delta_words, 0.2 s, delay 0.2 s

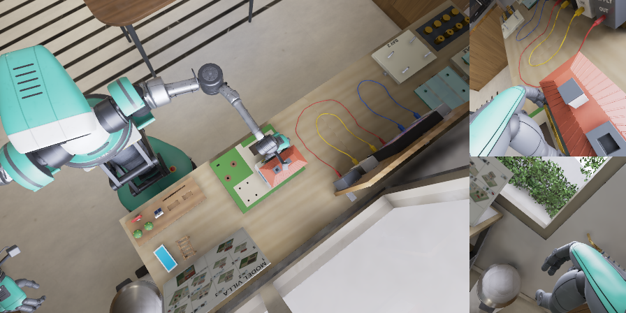R -651 988 -211, 10 98 -16, 56 -19 -80, 32, tips 15 23 124, 23 70 125, 7 71 125, -10 40 66, -22 39 59. L 190 1138 324, -12 99 -8, -81 -14 -58, 88, tips 15 5 124, 24 -97 125, 7 -98 125, -10 -40 66, -22 -39 60. Base. Camera 1261, 1 97 26, 100 -1 0

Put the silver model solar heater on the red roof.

R right 0 close 1t500500500m500500500r500500500l500500500 L left 6 up 29 away 8 close 2t500498500i500500500m500501500r500500500l500500500 B500500500
